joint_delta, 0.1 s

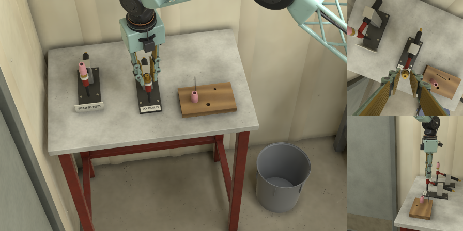R joints -50 61 65 0 54 -144, 666 766 165, 0 0 -100, 25 -97 0, 32. Torso joints 294. Camera -609 799 1593, 61 -5 -79, -13 -99 -3

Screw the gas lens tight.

R500500500500500499485
